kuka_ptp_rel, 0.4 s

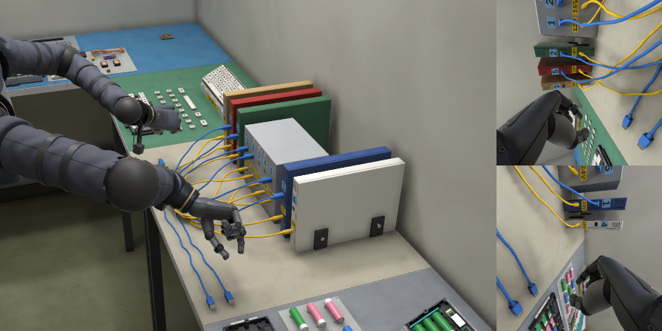R joints 88 48 -122 116 19 -87 62, 530 -322 118, 14 -74 -66, 98 19 0, 11, tips 16 29 124, 15 65 126, 6 44 74, -10 40 66, -21 39 59. L joints 60 46 -87 114 7 -97 43, 533 286 118, 13 74 -66, -99 17 0, 10, tips 15 -29 124, 15 -65 125, 6 -43 74, -10 -40 66, -21 -39 60. Torso joints 783. Base. Camera 167 -1375 983, 31 81 -50, 94 -35 1

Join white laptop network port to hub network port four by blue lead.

R: PTP_REL {A1 -7.94, A2 -3.56, A3 -0.50, A4 -6.62, A5 -1.55, A6 -2.88, A7 7.98}
R: GRIP(10.9)
L: PTP_REL {A1 -5.49, A2 -4.46, A3 -1.84, A4 -7.22, A5 -3.41, A6 -2.85, A7 7.48}
L: GRIP(9.5)
SET_torso({t1 1.2})
